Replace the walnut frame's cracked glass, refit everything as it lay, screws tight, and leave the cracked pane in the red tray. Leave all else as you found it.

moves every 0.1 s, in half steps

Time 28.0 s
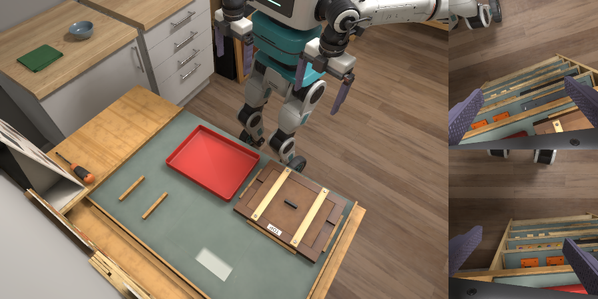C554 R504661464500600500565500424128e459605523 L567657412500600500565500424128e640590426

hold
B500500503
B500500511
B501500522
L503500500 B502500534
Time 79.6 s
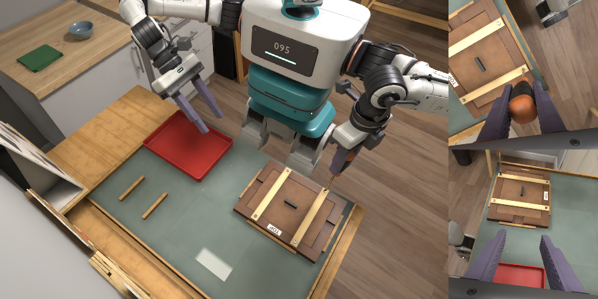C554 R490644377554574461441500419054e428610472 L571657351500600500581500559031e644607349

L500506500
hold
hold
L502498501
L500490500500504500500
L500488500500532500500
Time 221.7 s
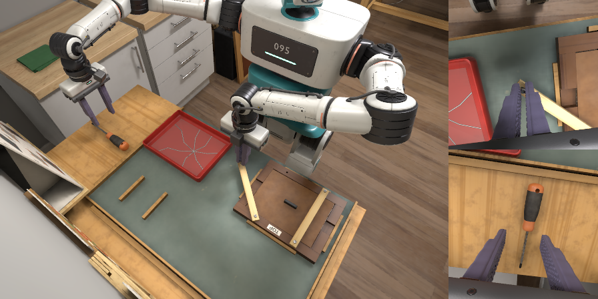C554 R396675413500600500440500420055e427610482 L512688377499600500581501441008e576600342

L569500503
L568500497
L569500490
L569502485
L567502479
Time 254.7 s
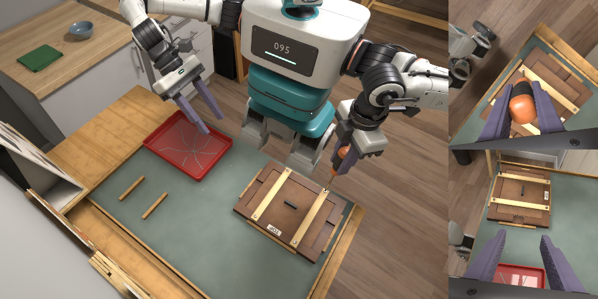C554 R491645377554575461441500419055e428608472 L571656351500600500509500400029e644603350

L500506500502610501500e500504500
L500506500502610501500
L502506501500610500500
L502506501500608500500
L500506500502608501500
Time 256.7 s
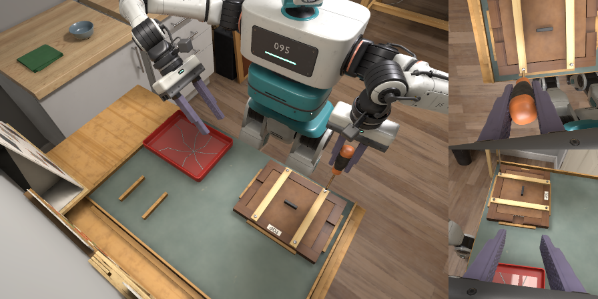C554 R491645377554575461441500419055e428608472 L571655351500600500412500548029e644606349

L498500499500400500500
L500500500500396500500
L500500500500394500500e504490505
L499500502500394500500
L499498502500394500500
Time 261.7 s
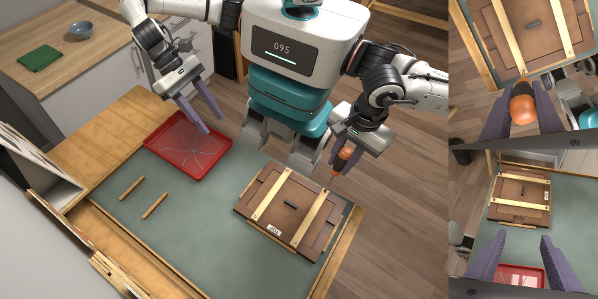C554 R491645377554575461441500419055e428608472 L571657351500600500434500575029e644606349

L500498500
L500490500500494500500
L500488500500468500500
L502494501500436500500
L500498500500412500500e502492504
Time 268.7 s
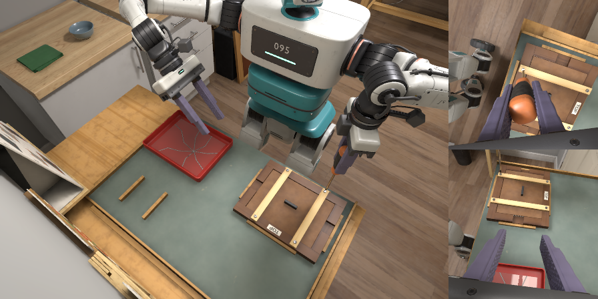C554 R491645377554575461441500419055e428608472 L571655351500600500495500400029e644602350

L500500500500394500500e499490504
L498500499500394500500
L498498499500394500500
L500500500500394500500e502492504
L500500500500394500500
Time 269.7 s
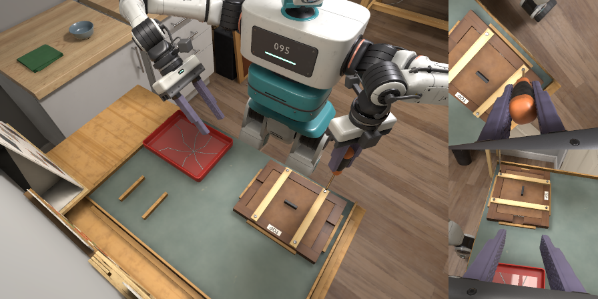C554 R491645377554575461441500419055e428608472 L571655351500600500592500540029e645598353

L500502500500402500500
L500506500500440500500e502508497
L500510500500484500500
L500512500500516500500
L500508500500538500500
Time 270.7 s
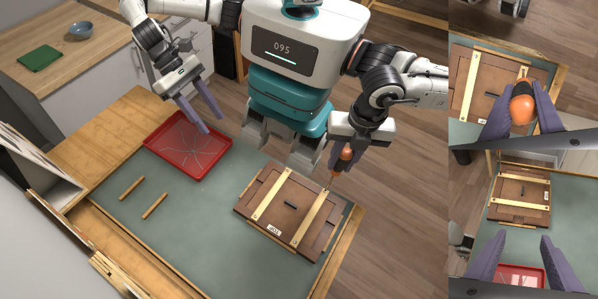C554 R491645377554575461441500419055e428608472 L570657351500600500596500471029e645601351

L500506500500618500500e504502501
L500506500500618500500
L500506500500618500500
L500506500500618500500e504508498
L501506498502618501500
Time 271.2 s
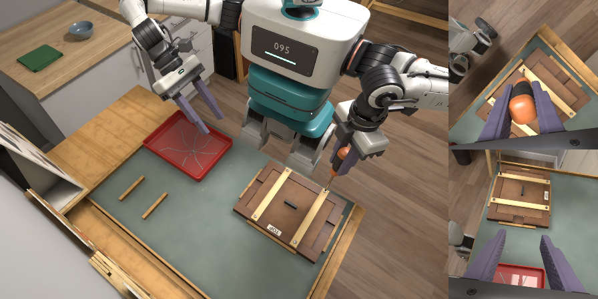C554 R491645377554575461441500419055e428608472 L570657351500600500516500401029e644602350

L500506500499618502500
L502506501499618502500e503508500
L500506500500618500500
L501506498500618500500
L501506498502618501500
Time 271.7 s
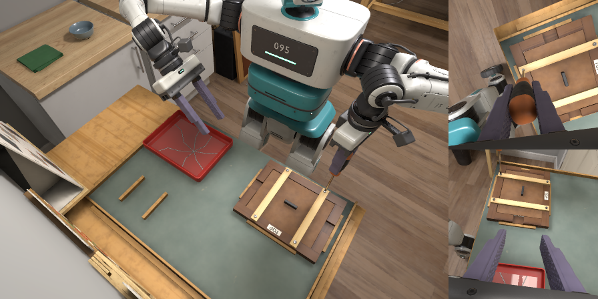C554 R491645377554575461441500419055e428608472 L571657351500600500418500442029e644604349

L501506498502618501500e503508500
L500506500499618502500
L500506500499618502500
L500506500500618500500e501506498
L500506500500614500500
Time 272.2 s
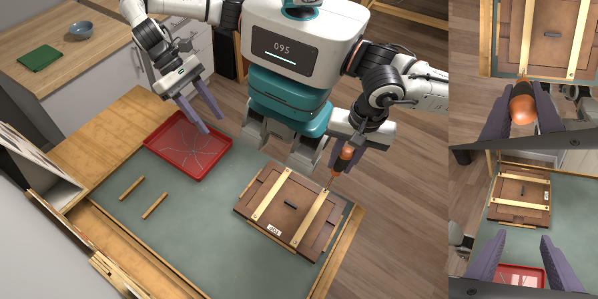C554 R491645377554575461441500419055e428608472 L571657351500600500412500547029e644606349

L500506500500588500500
L501506498502556501500
L501506498502528501500
L500506500
hold
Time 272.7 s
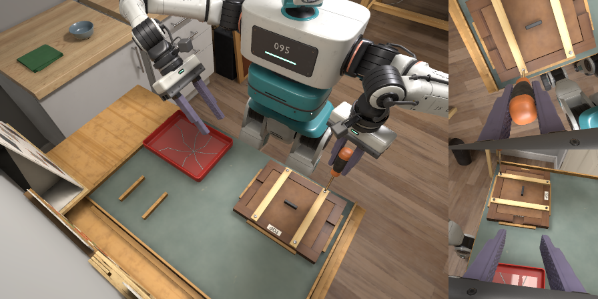C554 R491645377554575461441500419055e428608472 L571657351500600500434500575029e644607348

hold
L500506500500502500500
L500504500500504500500
L500498500500502500500
L500490500500492500500
L500488500500464500500
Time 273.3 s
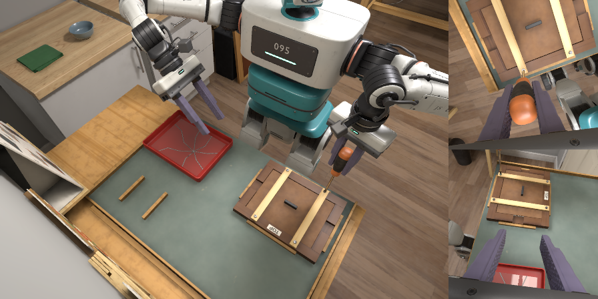C554 R491645377554575461441500419055e428608472 L571656351500600500433500574029e643606348

L500492500500436500500e502488504
L500498500500414500500e504488505
L500500500500400500500
L500500500500394500500
L499500502500394500500e499490504
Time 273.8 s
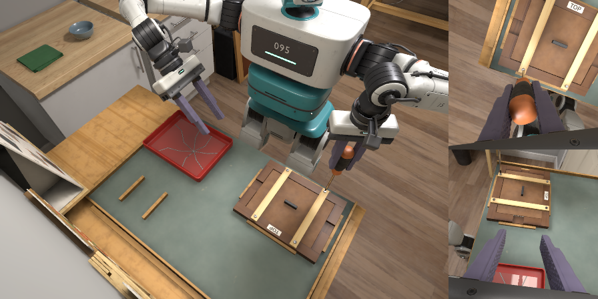C554 R491645377554575461441500419055e428607472 L571655351500600500400500501029e644605349

L499500502500394500500
L500498500500394500500
L500500500501394498500
L500500500501394498500e500490503
L500500500500394500500
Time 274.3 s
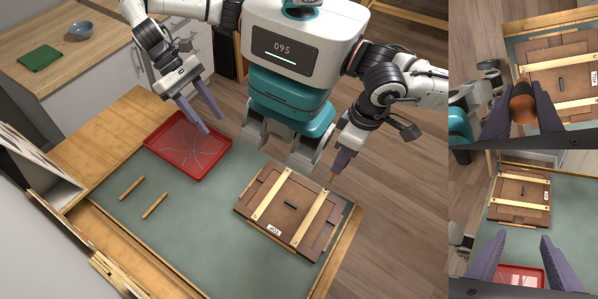C554 R491645377554575461441500419055e428608472 L571655351500600500447500415029e644603350

L500498500500394500500
L500500500500394500500e499490504
L500500500501394498500
L500500500500394500500
L500500500500394500500e501490506
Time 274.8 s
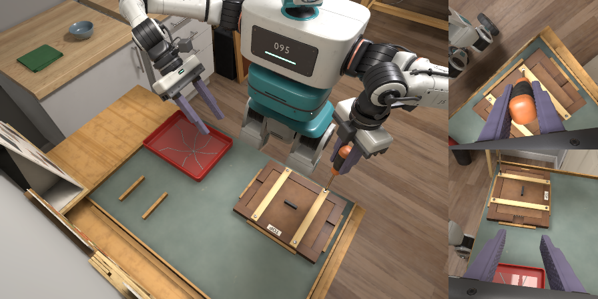C554 R491645377554575461441500419055e428608472 L571655351500600500544500410029e645601351

L500498500500394500500
L500498500500394500500
L498500499500394500500
L498500499500394500500e501488506
L500500500500394500500
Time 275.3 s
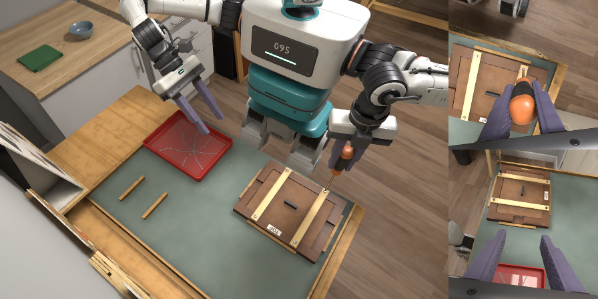C554 R491645377554575461441500419055e428608472 L570655351500600500600500490029e645598352

L502500501500394500500
L500500500500396500500e503488507
L500500500500404500500
L500504500500440500500
L500512500500482500500e502514494
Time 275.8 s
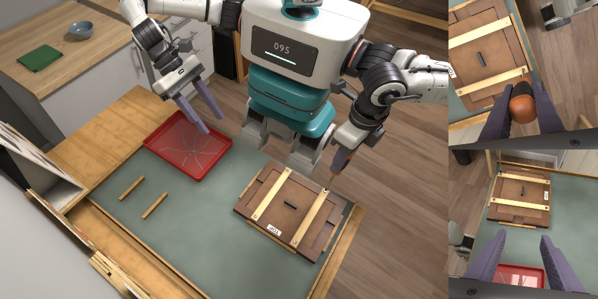C554 R491645377554575461441500419055e428608472 L571656351500600500572500569029e645596353

L500512500500514500500e501520491
L500508500500538500500
L500506500500572500500
L500506500500598500500
L501506498502582501500
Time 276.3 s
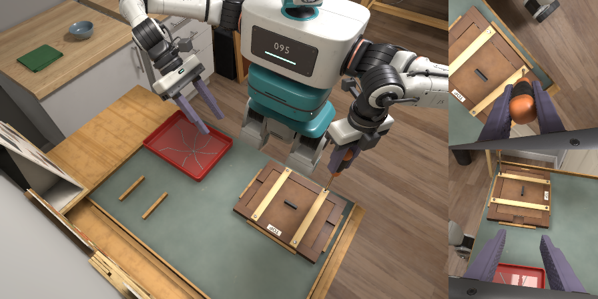C554 R491645377554575461441500419055e428608472 L570657351500600500596500527029e645600351

L501506498502556501500e503506500
L500506500500544500500
L500506500498540499500
L500506500500540500500
L500506500500546500500
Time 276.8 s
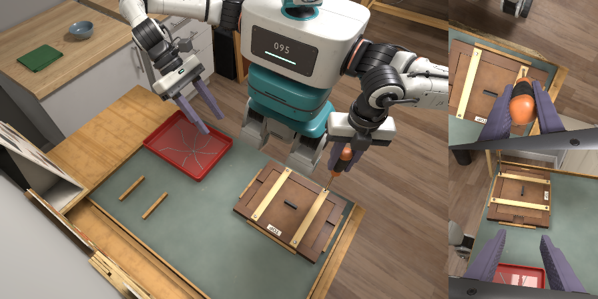C554 R491645377554574461441500419055e428608472 L570657351500600500599500483029e645601351

L500506500500572500500e500500500
L500506500500602500500
L500506500500614500500e503504500
L500506500500618500500
L500506500500618500500
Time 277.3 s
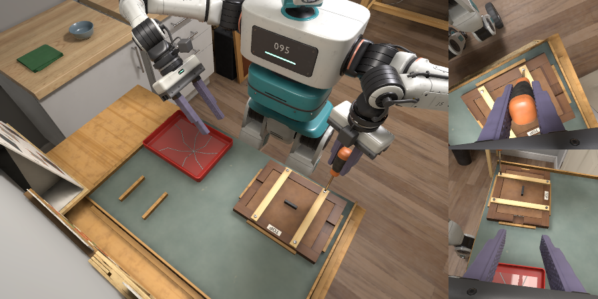C554 R491645377554575461441500419055e428608472 L570657351500600500547500412029e644602351

L500506500500618500500e502508497
L501506498500618503500
L501506498500618503500
L500506500500618500500e501506498
L500506500500618500500
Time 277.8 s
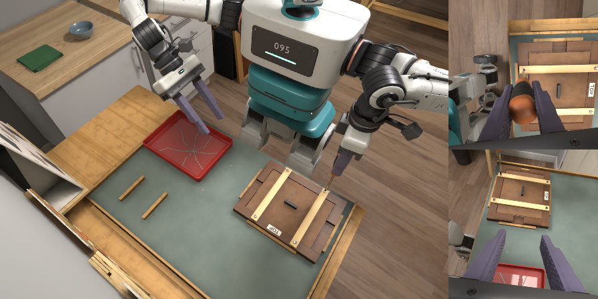C554 R491645377554575461441500419055e428608472 L571657351500600500442500419029e644604350

L500506500499618502500
L501506498499618502500e503508500
L501506498500618500500
L500506500500618500500
L500506500500618500500e501506498
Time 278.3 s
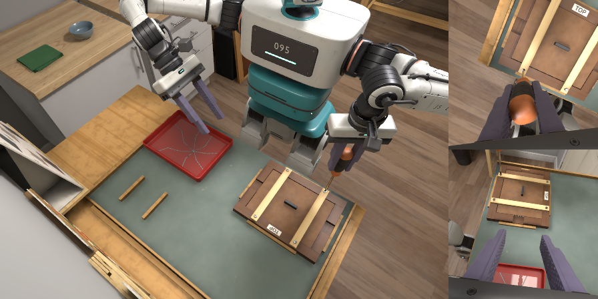C554 R491645377554575461441500419055e428608472 L571657351501600500401501516029e644606349

L501506498502614501500
L501506498502588501500
L500506500500556500500
L500506500500528500500
hold
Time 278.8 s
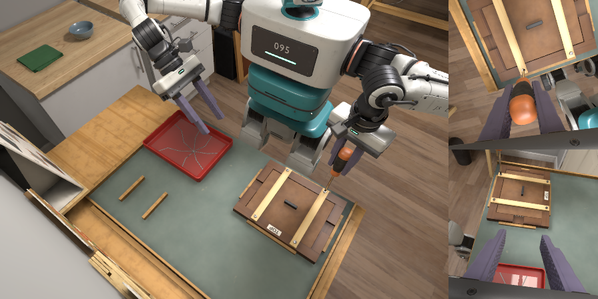C554 R491645377554575461441500419055e428608472 L571657351500600500434500575029e644607348

hold
L500504500500492500500
L500502500500486500500
L500496500500490500500
L500490500500492500500
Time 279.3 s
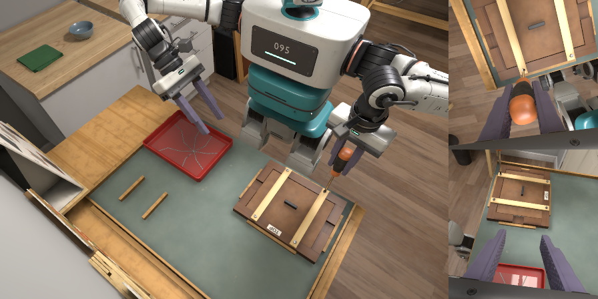C554 R491645377554575461441500419055e428608472 L571657351500600500429500571029e644607348

L500490500500466500500e502488504
L500494500500436500500
L500498500500424500500
L500500500500422500500
L500500500500420500500
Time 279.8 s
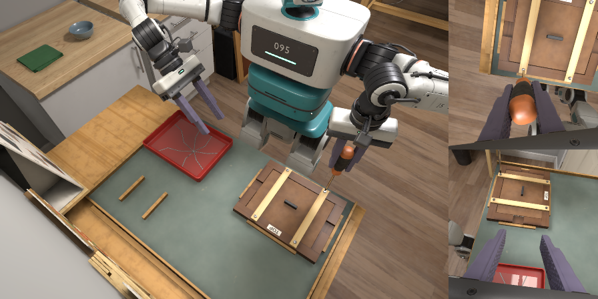C554 R491645377554575461441500419055e428607472 L571655351500600500402500522029e644605349

L499498502500418500500e502492504
L499498502500420500500
L500500500500418500500
L500500500500410500500
L500502500501408498500e500490503
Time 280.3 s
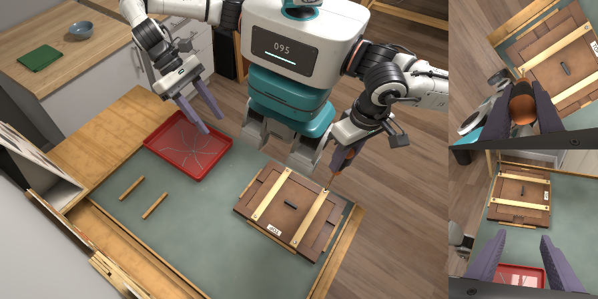C554 R491645377554575461441500419055e428608472 L571655351500600500417500445029e644604350

L500506500501440498500
L500510500500482500500
L500512500500512500500
L500508500500532500500
L500506500500558500500
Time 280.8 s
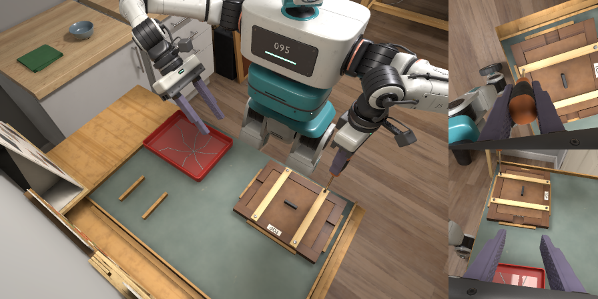C554 R491645377554575461441500419055e428607472 L571657351500600500426500433029e644604350

L500506500500580500500
L500506500500590500500e501506498
L501506498500590500500
L501506498500570500500
L501506498502544501500
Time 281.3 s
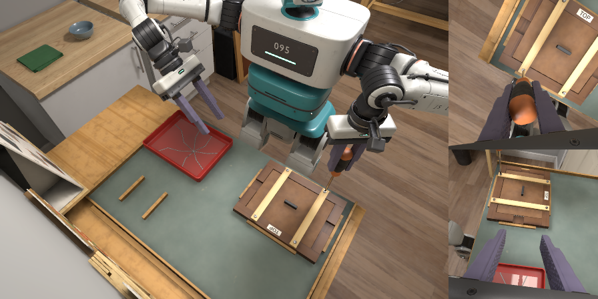C554 R491645377554575461441500419055e428608472 L571657351501600500400501501029e644605349

L500506500499522502500
hold
L500506500500502500500
hold
hold
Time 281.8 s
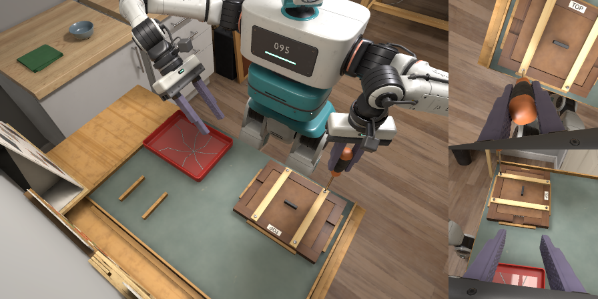C554 R491645377554575461441500419055e428608472 L571657351500600500401500511029e644606349

L500506500500502500500
L500504500500504500500
L500498500
L500490500500494500500
L500488500500464500500e502488504
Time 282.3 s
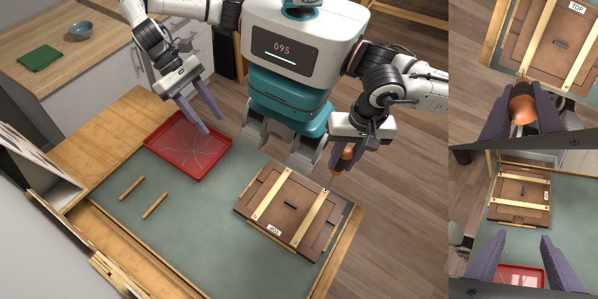C554 R491645377554575461441500419055e428608472 L571656351500600500400500506029e644605349

L500492500500434500500e504488505
L500498500500412500500e502492504
L500500500500400500500
L500500500500396500500
L500500500500394500500
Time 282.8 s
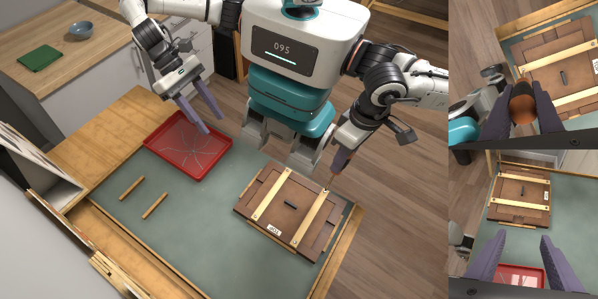C554 R491645377554575461441500419055e428608472 L571655351500600500433500426029e644603350

L500500500500394500500e497488505
L500498500501394498500
L499498502500394500500
L500500500500394500500e504492505
L500500500500394500500
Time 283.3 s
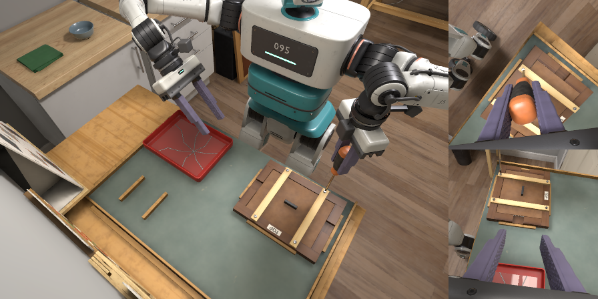C554 R491645377554575461441500419055e428608472 L571655351500600500528500404029e645601351

L500500500500394500500
L500500500501394498500
L500500500501394498500e504488505
L500500500500394500500
L498498499499394502500
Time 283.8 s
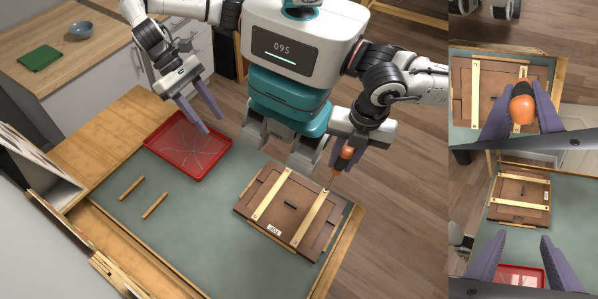C554 R491645377554575461441500419055e428608472 L571655351500600500596500473029e645599352

L500500500500394500500e501490506
L501500498500394500500
L500498500500394500500
L500500500500394500500
L500500500500394500500
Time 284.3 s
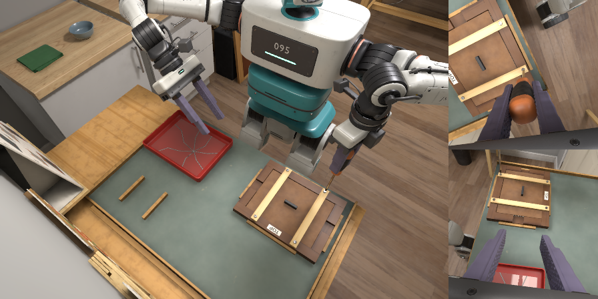C554 R491645377554575461441500419055e428608472 L571656351500600500573500568029e645597353

L500500500500400500500
L500498500500428500500
L500498500500456500500
L500500500500468500500
L500500500500472500500
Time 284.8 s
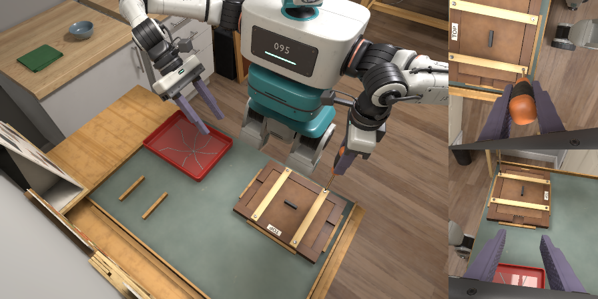C554 R491645377554575461441500419055e428608472 L571655351500600500527500596029e645597353

L500500500500472500500e501484508
L499500502500472500500e501454526
L499500502500474500500e496420547
L500502500500482500500e496432544
L501508498
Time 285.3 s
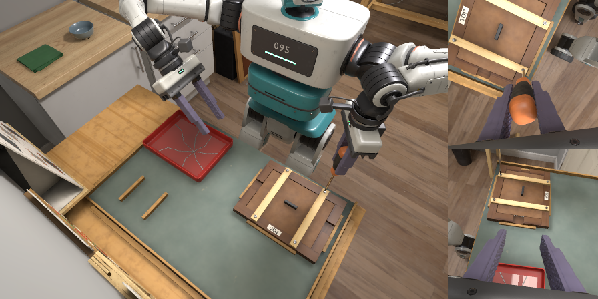C554 R491645377554574461441500419055e428608472 L570656351500600500505500600029e645584361

L501512498500510500500e503514492
L501510498500530500500e505534479
L500506500500562500500e505556465
L500506500500596500500e504576456
L500506500502612501500e503568465
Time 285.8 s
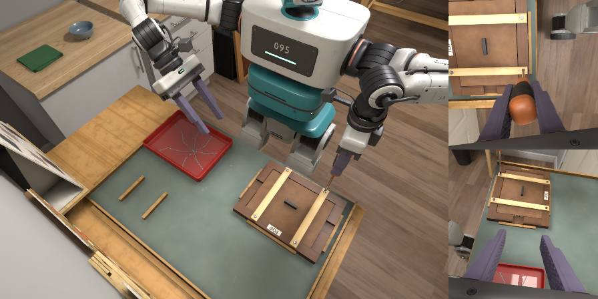C554 R491645377554575461441500419055e428608473 L570657351501600500558500581029e645594354

L501506498502616501500
L500506500499618502500
L500506500499618502500
L500506500500618500500e500508497
L500506500500618500500
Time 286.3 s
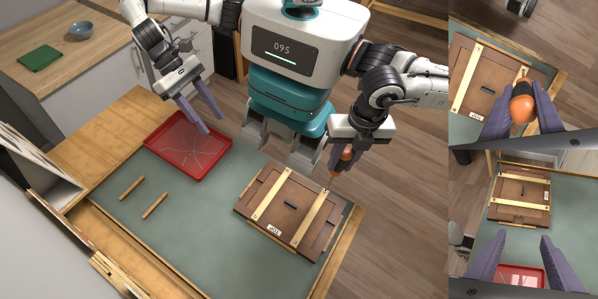C554 R491645377554575461441500419055e428608472 L570657351500600500599500486029e645600351

L500506500500598500500
L500500500500480500500
hold
hold
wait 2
L501504498
